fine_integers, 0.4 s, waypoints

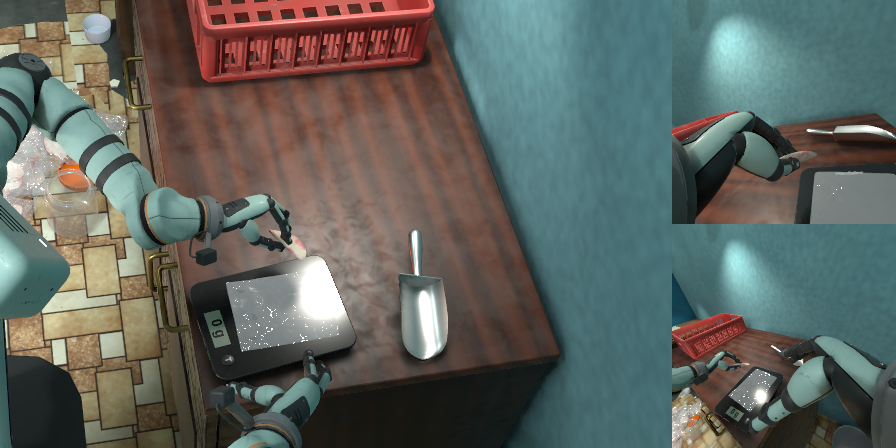R 424 -22 271, -19 76 -61, 97 24 -1, 81, tips 13 -10 103, 18 89 104, 3 90 105. L 508 275 99, 61 -27 -74, -73 -55 -40, 1, tips 13 -29 104, 18 -41 105, 4 -43 105. Camera 235 -596 1452, 21 54 -82, 97 -22 11
42400,-2205,27076,-14464,-18246,-6898,8060,1259,-1032,10331,1784,8896,10429,338,8961,10529,50789,27532,9895,-24688,14426,-10968,79,1310,-2875,10382,1773,-4114,10457,354,-4312,10481

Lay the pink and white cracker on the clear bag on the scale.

42399,-2261,27090,-14459,-18250,-6916,8060,1258,-1031,10331,1785,8896,10429,337,8961,10529,49431,21027,6637,-22516,16687,-11518,0,1455,-3659,10168,1684,-3334,10145,413,-4048,10380
